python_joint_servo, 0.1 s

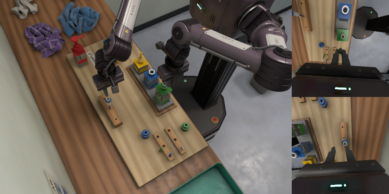R joints 106 -11 -129 50 -64 40 67, 593 30 209, -1 2 -100, 100 -3 -1, 32. L joints 126 40 -116 126 -73 20 84, 383 145 272, 0 0 -100, -100 -1 0, 9. Torso joints 789. Base. Camera 770 558 1168, -26 -40 -88, -86 50 3
right.servo_j([1.856, -0.195, -2.260, 0.879, -1.115, 0.692, 1.173])
right.gripper.move(0.032)
left.servo_j([2.200, 0.697, -2.023, 2.204, -1.272, 0.355, 1.459])
left.gripper.move(0.009)
torso.move(0.789)
base.move(0.000, 0.000, 0.000)

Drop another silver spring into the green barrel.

right.servo_j([1.779, -0.267, -2.307, 0.705, -1.131, 0.725, 1.074])
left.servo_j([2.173, 0.608, -1.995, 2.186, -1.240, 0.358, 1.538])
left.gripper.move(0.007)
torso.move(0.790)
